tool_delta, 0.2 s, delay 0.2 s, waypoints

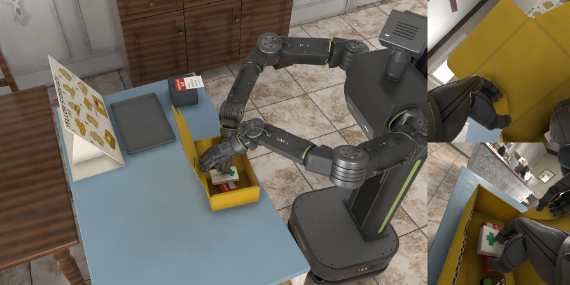R 40 1173 940, -2 100 -6, -24 -6 -97, 36, tips 12 15 104, 17 63 105, 3 64 105, -11 64 102, -23 66 92. L -22 1066 857, -33 94 -9, 91 34 23, 36, tips 12 -15 104, 18 -63 105, 3 -64 105, -10 -64 102, -23 -66 92. Base. Camera 2046, -1 74 67, 100 1 0

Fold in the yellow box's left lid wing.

R500498506503501501503t500500500i501505501m499502502r500500500l500500500 L451559457484505518502t500500500i500501500m500496501r500500500l501500500 B500501500
